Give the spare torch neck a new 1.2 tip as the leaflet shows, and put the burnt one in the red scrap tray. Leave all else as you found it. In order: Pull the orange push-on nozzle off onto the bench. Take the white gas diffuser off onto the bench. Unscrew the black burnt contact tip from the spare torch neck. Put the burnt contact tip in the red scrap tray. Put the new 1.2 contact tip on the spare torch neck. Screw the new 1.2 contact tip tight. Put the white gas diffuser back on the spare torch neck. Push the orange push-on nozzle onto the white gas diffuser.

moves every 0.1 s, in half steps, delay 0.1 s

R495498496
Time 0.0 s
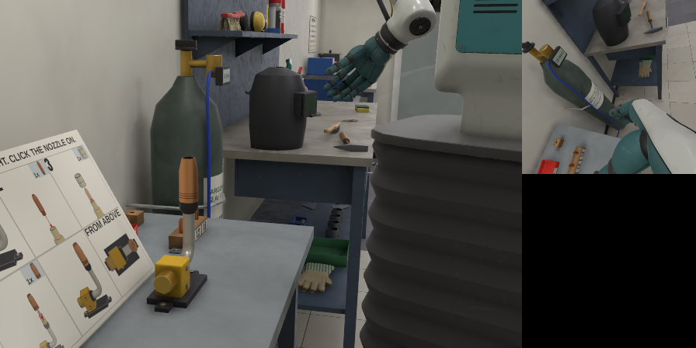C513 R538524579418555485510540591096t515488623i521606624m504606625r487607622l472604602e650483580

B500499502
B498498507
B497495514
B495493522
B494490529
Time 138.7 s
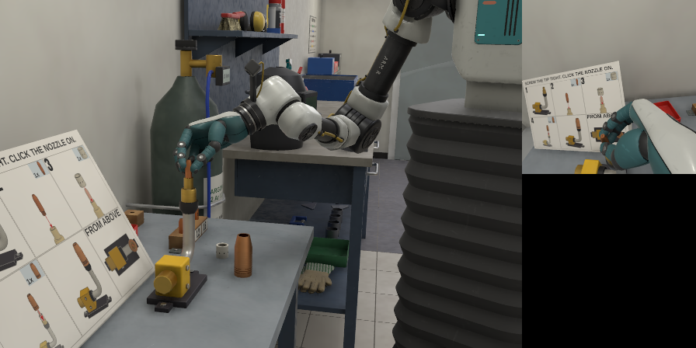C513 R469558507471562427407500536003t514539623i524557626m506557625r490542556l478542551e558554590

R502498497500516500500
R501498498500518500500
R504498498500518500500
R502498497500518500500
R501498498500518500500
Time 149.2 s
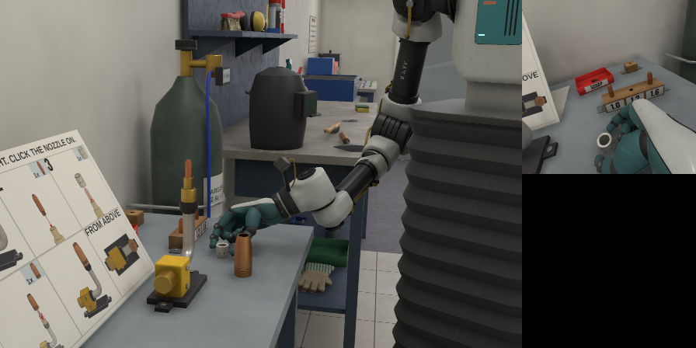C513 R483606535449564442425500566020t515523625i515572625m506543575r490540567l479539560e581555598

Rt500505500i500495500
Rt500504500
Rt500504500i500495500
Rt500505500i500495500
Ri500495500
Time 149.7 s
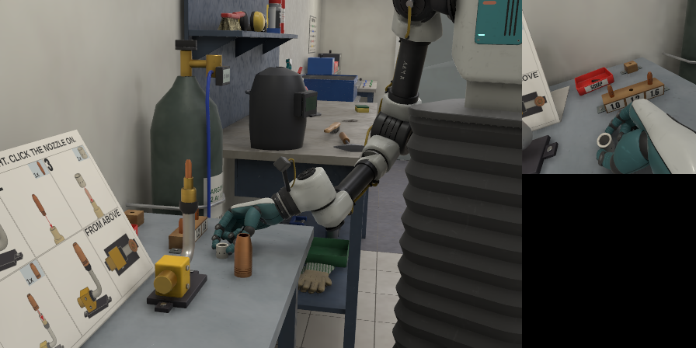C513 R483606535449564442425500566011t515529625i515566626m506543575r490540567l479539560e581555598

Rt500501500i500499500
Rt501505498i501495498m500500499r500500499l500500499
Rt501509497i501491497m500500497r500500497l501500497
Rt501512497i501489497
Rt501511497m500500497r500500497
Rm500500497r500500497l501500497
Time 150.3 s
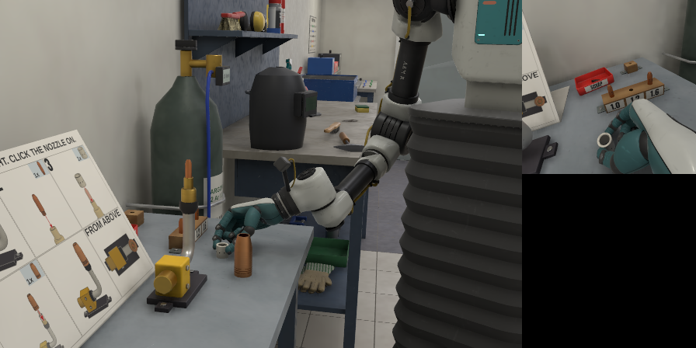C513 R483606535449564442425500566009t515530624i515564625m506544572r490540564l479539557e581555598

Ri502489497m500500497r500500497
Rm500500497r500500497
Rm500500497r500500497l500500498
hold
Rm500500497r500501497l500500498
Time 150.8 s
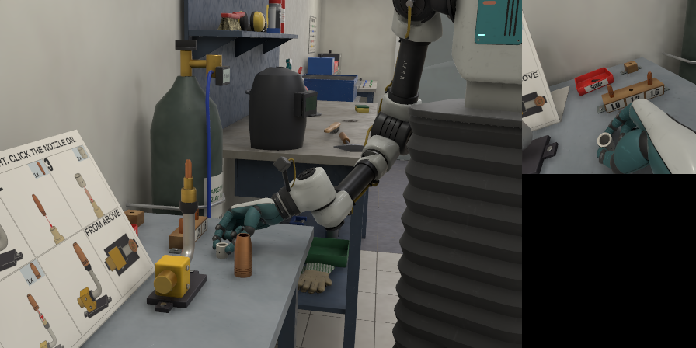C513 R483606535449564442425500566009t515530624i516565625m506544567r490540559l479539553e581555598

hold
R500494497m500500497l500501498
R500478497
R499458494500498500500m500501498r499501499
R499438484500496500500
R499424472501494498500l500501500
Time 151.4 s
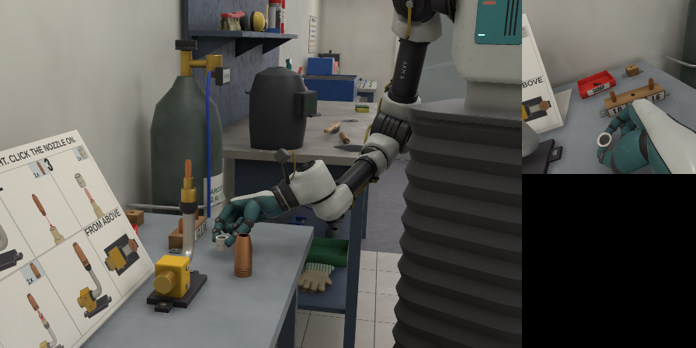C513 R482599534450564441424500565009t515530624i516565625m506545563r490541557l479540551e581554600

R494414458500492500500r500501499
R490410450500492500500
R485404454502492501500
R484402461502492501500
R481402468500492500500
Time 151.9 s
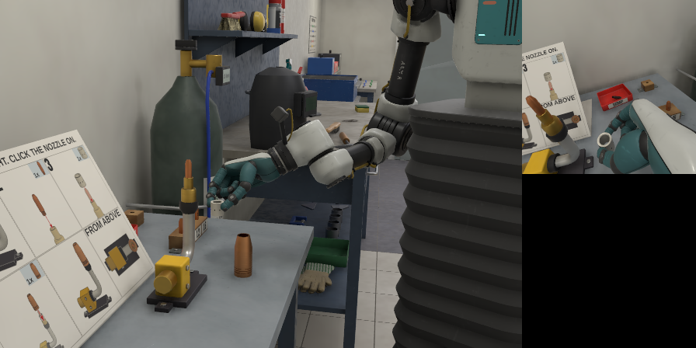C513 R480576524454564438419500559009t515530624i516565625m506545563r490542556l478541551e576555596

R478400469500492500500
R477400468500492500500
R475402464500492500500
R472418457500492500500
R472434451502494501500
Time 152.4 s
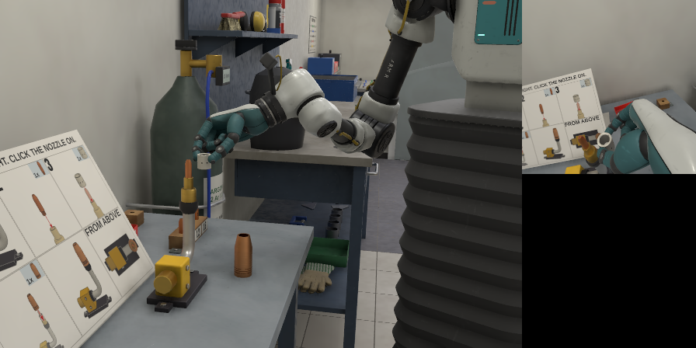C513 R473552515459564435415500553009t515530624i516565625m506545563r490542556l478541551e561555589

R474462451502496501500
R478484456500496500500
R488496473
hold
hold
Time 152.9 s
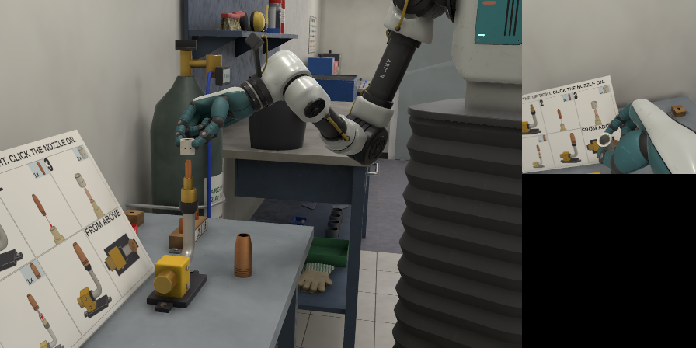C513 R469547507461564434414500551009t515530624i516565625m506545563r490542556l478541551e557556577

hold
hold
hold
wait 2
R503498500
hold
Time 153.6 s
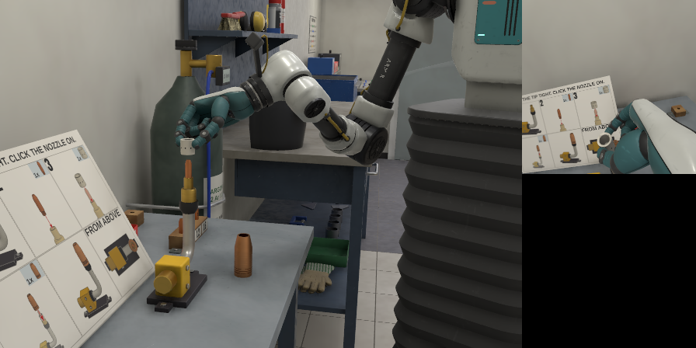C513 R469547507461564434414500551009t515530624i516565625m506545563r490542556l478541551e557556578

hold
hold
R502512497500500503500
R502526497499500504500
R502538497
R502538497
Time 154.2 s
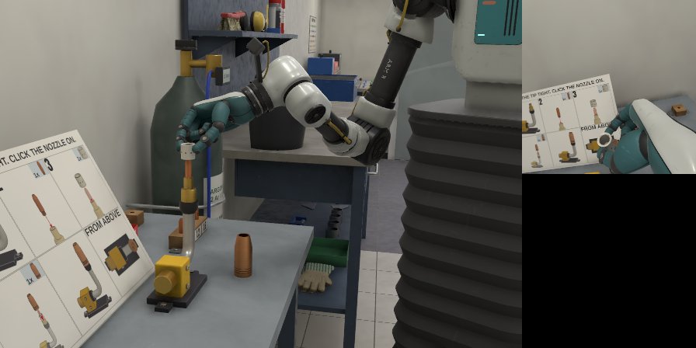C513 R469551507460563434414499551009t515530624i516565625m506545563r490542556l478541551e560557578

R502536497
R501528498
R501522498
R503520500
R503520500
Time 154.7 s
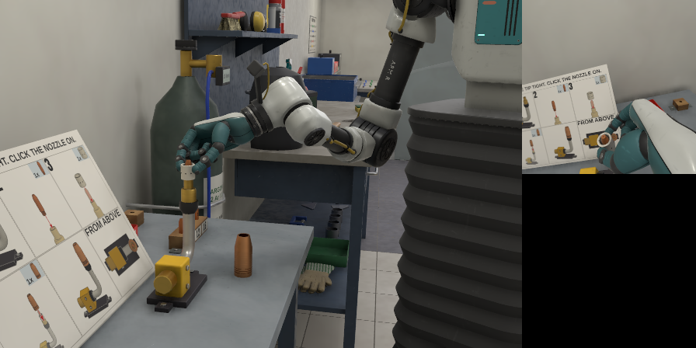C513 R469559507460563434414499551009t515530624i516565625m506545563r490542556l478541551e564558579

R501518498
R501510498
R501502498
hold
hold
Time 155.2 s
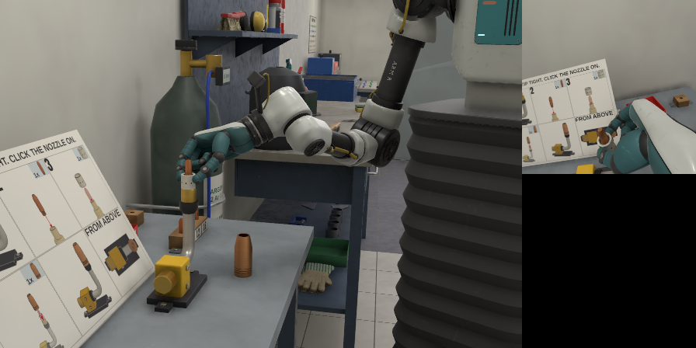C513 R469563507460563434414499551010t515530624i516565625m506545563r490542556l478541551e564558580

Rt500505499i501494499
Rt500501500i500500501
Rt500498500i500502500
Rt500496500i500504500
Rt500489500i500510499m500500502r500499502l500499502
Rt500485500i500514500m500500506r500497503l500499504
Rt500488500i500510500r500499506l500499503
Rt500494500m500500506r500499504l501499505
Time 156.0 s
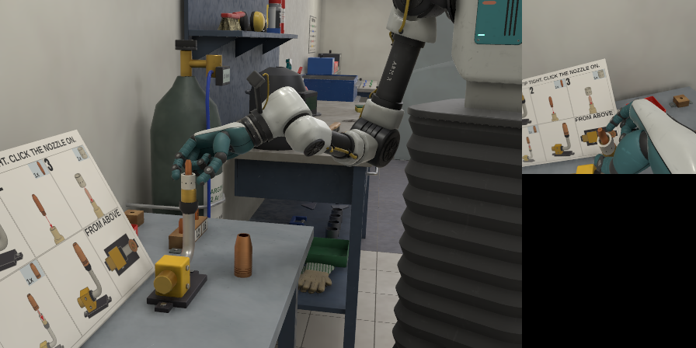C513 R469563507460563434414499551031t515516624i516579626m506545568r490540560l478540554e564558580

Rm500499505r500500503l501499504
Rm500499505r500500502l501499504
Rr500500502
Rr500500502
Rr500500502
Rr500500502
R508490506
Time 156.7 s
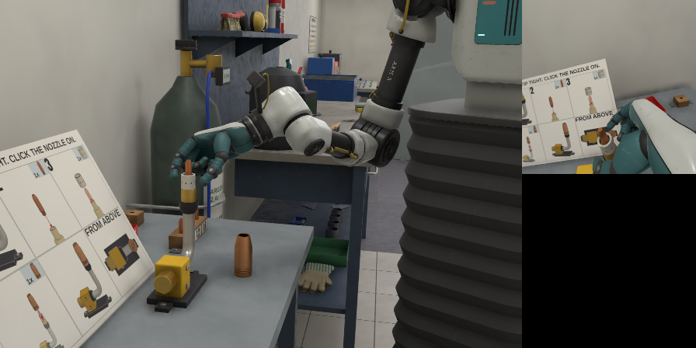C513 R469563507460563434414499551033t515514624i516579626m506544574r490540565l479539559e564558580

R516478519
R524474535499500502500
R531482546
R537508548497498500500
R540536543
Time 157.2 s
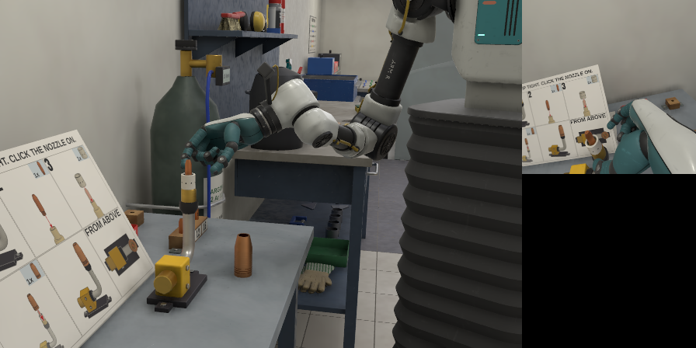C513 R475560516460562433414499550033t515514624i516579626m506544574r490540566l479539559e566555594

R543562532497498500500
R549582522496498502500
R558588519496496502500
R571578526496496502500
R576562535494496501500
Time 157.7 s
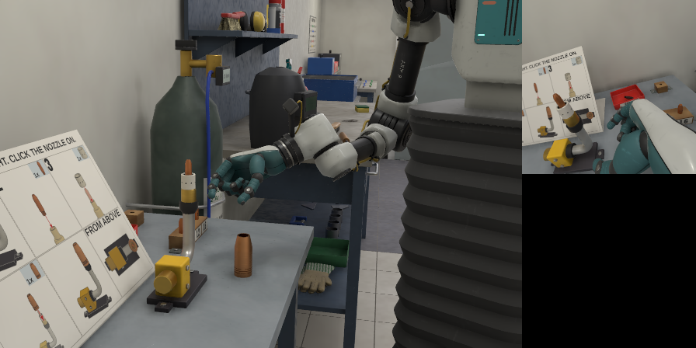C513 R489579523461560430413499548033t515514624i516579626m506544574r490540566l479539559e583552603

R578550539
R561544528497498500500
R537542510497498500500
R515534496
R505516494
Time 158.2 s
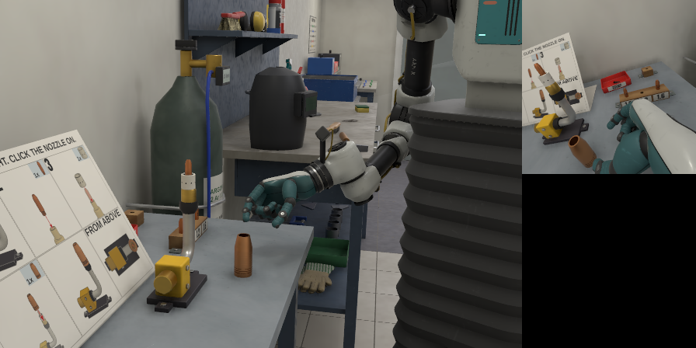C513 R502591529461557428412500547033t515514624i516579626m506544574r490540566l479539559e594548609

R501502496500498500500
hold
hold
R490510480
R480526463
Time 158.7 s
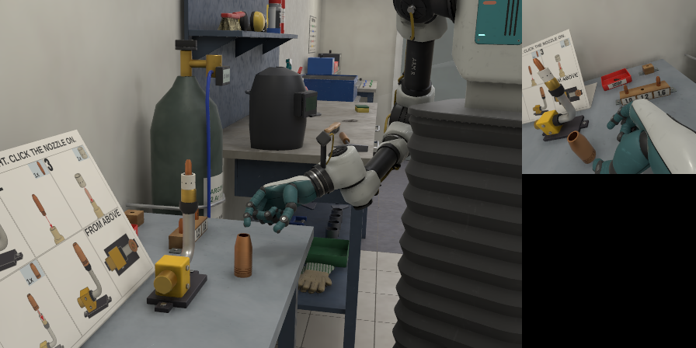C513 R502593528462557427411500546033t515514624i516579626m506544574r490540566l479539559e594549608

R474536448
R474536448
R479530454
R484524465
R487520470
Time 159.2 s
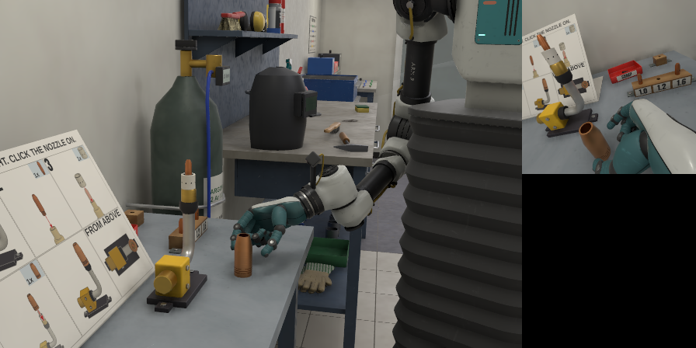C513 R495601517462557427411500547033t515514624i516579626m506544574r490540566l479539559e590556594

R489516474
R492510484
hold
hold
hold
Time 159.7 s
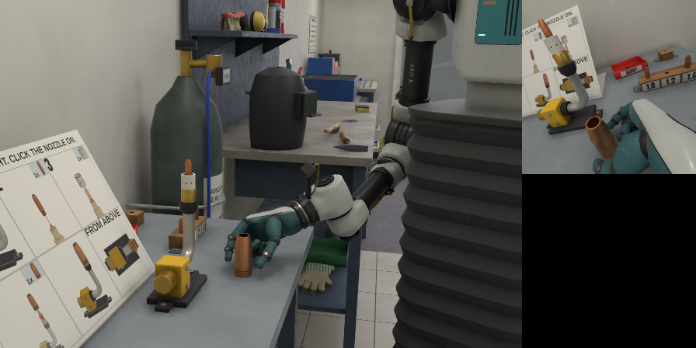C513 R494604514462557427411500546033t515514624i516579626m506544574r490540566l479539559e588557590

hold
Rt500505500i500495500
hold
R500498497t500505500i500495500
Rt500504500i500495500
Rt500504500i500494500
Rt500504500
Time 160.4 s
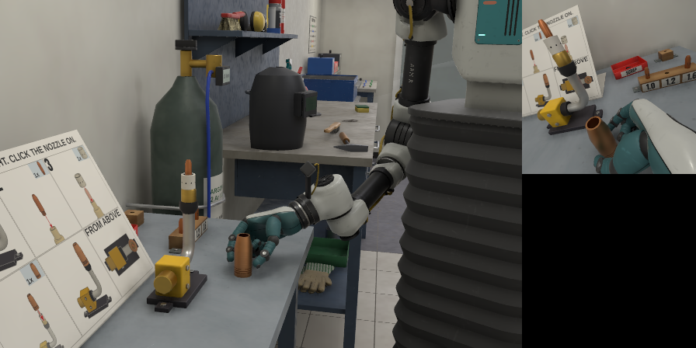C513 R494604514462557427411500546023t515520624i516573626m506544574r490540566l479539559e588557590

Rt500504500i500494500
Rt500504500i500499500
Rt500505500
Rt500505499i500493498
Rt500511497i501485496m500500497r500501498l500501498
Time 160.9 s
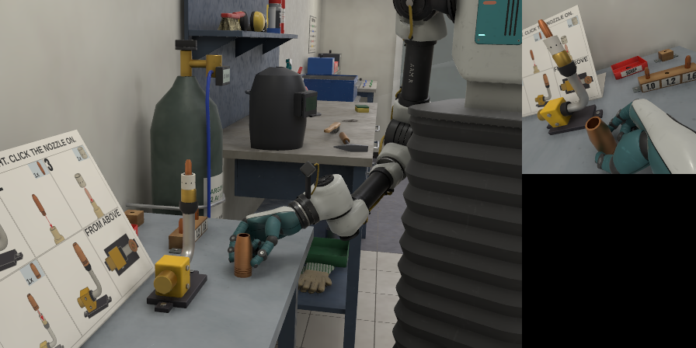C513 R494604514462557427411500546017t515524625i515570626m507544574r490540566l479539559e588557590

Rt501518495i502478494r500500497l501500497
Rt502520494m500500497l501500497
Ri503480494m500500497r500500497l501500497
Rm500500497r500500497
R500498497m500500497l500500498
Rm500500497r500500497l500500498
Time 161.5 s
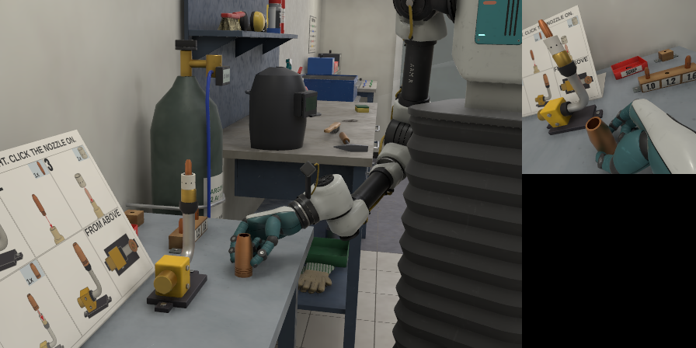C513 R494604514462557427411500546016t515524624i515567625m507544568r490540561l479539555e588557590

hold
Rm500500497r500501497l500501498
hold
R500494497m500500497l500501498
R500478497m500501498r499501499l500501499
R500458497
R497432498500502500500
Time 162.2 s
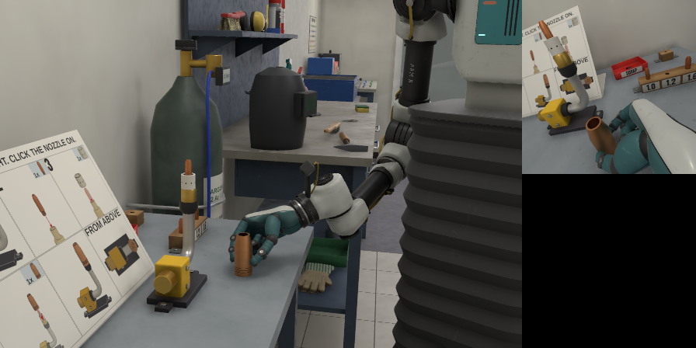C513 R493601513462557427411500546016t515524624i515567625m507544563r490541557l478541552e589557591

R494412498t501520495r500501499l500501499
R486400499500502500500
R477400500
R468398499502502501500
R465400496502504501500
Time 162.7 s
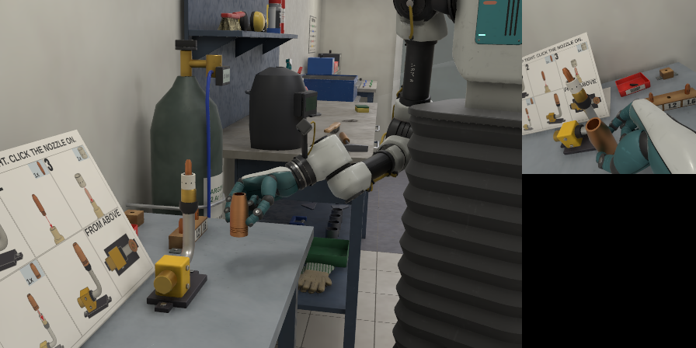C513 R489579514461557428412501547017t514524624i515567625m507545563r490542556l478542551e586557592

R462398494
R464400491
R466402485500502500500
R466404479
R462422477
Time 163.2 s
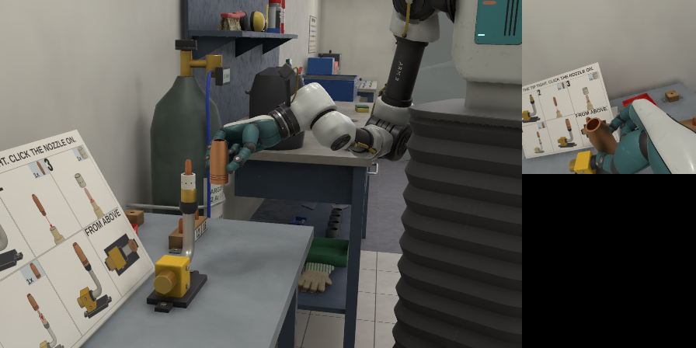C513 R480554512460558429413500549016t514524624i515567625m507545563r490542556l478542551e569557588

R458446476502502501500
R456472479
R460490483499502502500
R477500490
R492498497
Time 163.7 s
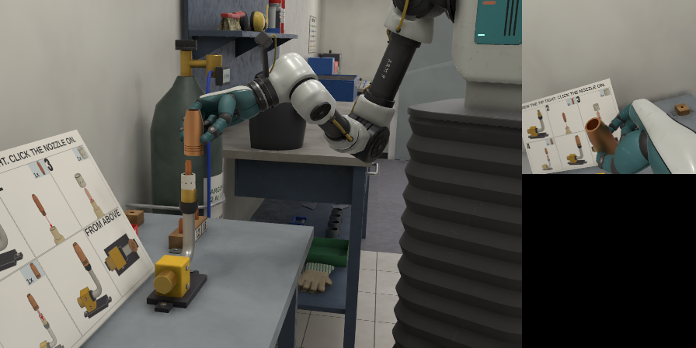C513 R469545507459557429414500550016t514524624i515567625m507545563r490542556l478542551e558556582

hold
hold
R502512497t503520494r500501500
R502528497497500500500
R501534498
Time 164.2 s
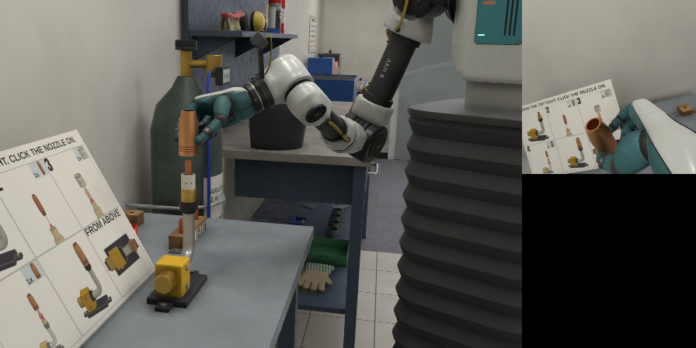C513 R469547507459557429414500550016t514524624i515567625m507545563r490542556l478542551e559556582

R501532498497500500500
R501528498
R503528500
R503516500
hold
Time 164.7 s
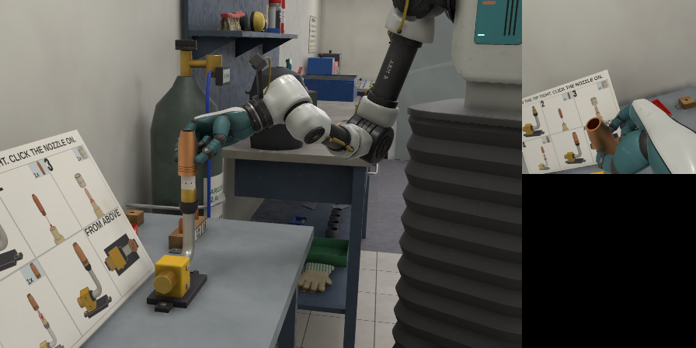C513 R468556507459556428414501550016t514525624i515567625m507545563r490543556l478542551e562557584

hold
R503508500t503525492i504475491
R504518498t505538484i507463482l500500501
R504526498t506543480i508458478
R502526497t507544479i509457477
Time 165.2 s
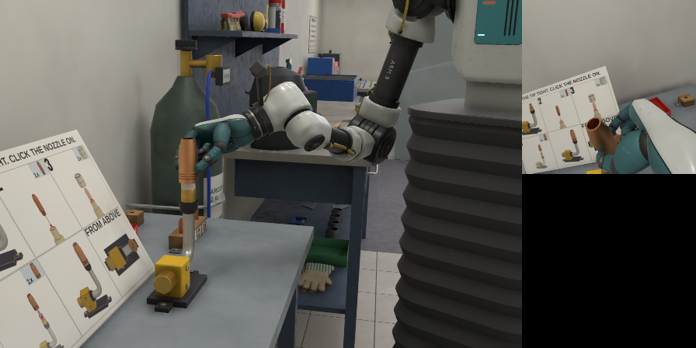C513 R469559507459556428414501550016t514525624i515567625m507545563r490543556l478542551e564557583

R504524498l501500500
R504520498i508456476
R503518500
R503520500
R501520498t505541480
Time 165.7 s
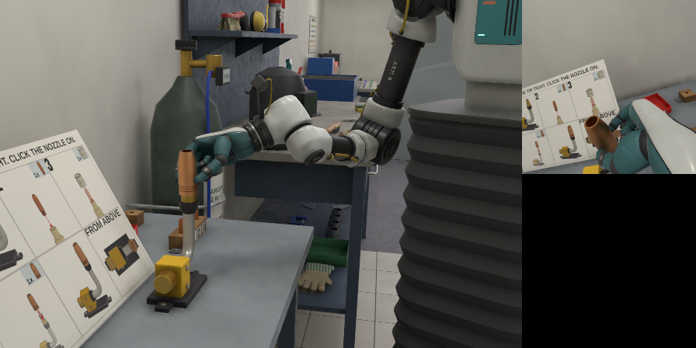C513 R469565507458556428414500550014t516527624i515568625m507545563r490543556l478542551e566558584

R501520498
R501524498
R500528497
R500532497
R500528497
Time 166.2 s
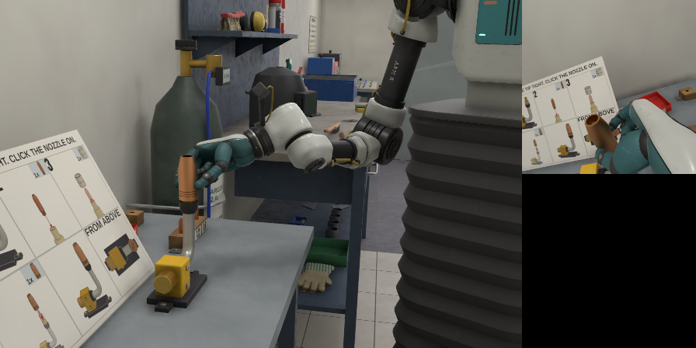C513 R469567507458555428413500550014t518527623i516569625m507545563r490543556l478542551e567558584

R500528497t502540481
Rt502541480
hold
hold
R498514496
R500502497
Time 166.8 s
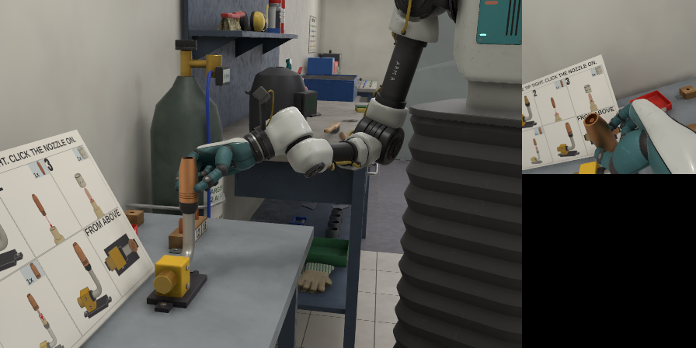C513 R469568507458554427413499550014t519528623i516569625m507545563r490543556l478542551e567558584

R500494497
R500488497
R500488497
hold
hold
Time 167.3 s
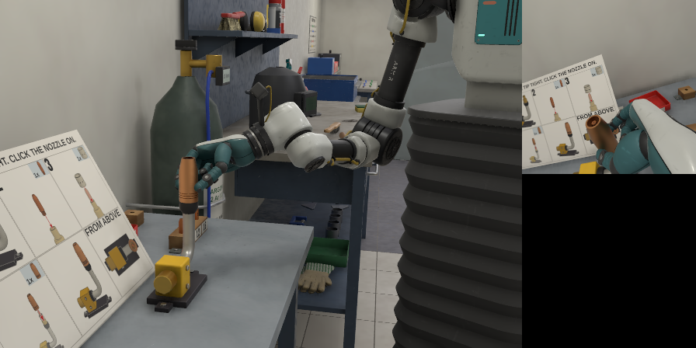C513 R469567507459556428414501550014t516528623i515569625m507545563r490543556l478542551e567558583

Rt504533487i506464485
Rt502512497i502487497
Rt500499500i500501500
Rt500498500i500504500
Rt500496500i500505500
Rt501483500i500517500m500499505r500499502l501498502
